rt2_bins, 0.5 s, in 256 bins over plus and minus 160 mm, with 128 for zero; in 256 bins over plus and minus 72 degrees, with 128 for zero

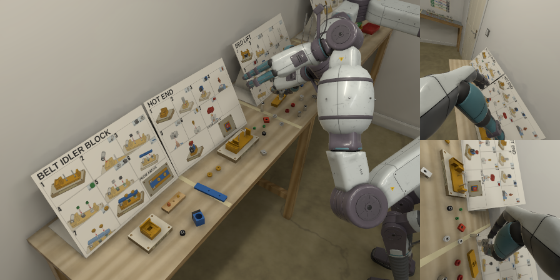R 708 34 151, 22 -58 -79, 93 36 0, 6, tips 23 41 153, 23 78 155, 9 56 79. L 697 343 425, 66 -44 -61, -42 -89 19, 119, tips 21 13 152, 30 -130 154, 6 -130 154. Base. Camera 398 1339 1017, 33 -68 -65, -90 -44 0

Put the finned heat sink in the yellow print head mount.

0 128 128 128 128 128 128 255 128 128 128 128 128 128 128 128 128 128 128 128 128 128 128 0 128 128 128 128 128 128 128 128 128 131 147 128
